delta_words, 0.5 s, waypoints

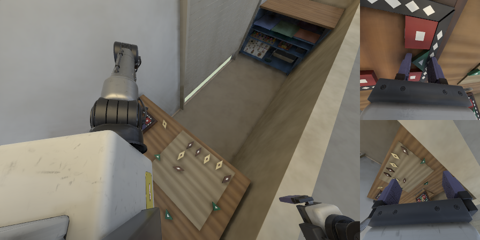R 328 423 -92, 0 100 0, 16 0 -99, 94. L -286 815 384, 15 98 -14, 71 -20 -68, 38. Base. Camera 1668, 0 88 47, 100 0 0

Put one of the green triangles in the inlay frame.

R right 0 L left 3 up 11 away 3 tipaway 0 close 1 B500500500
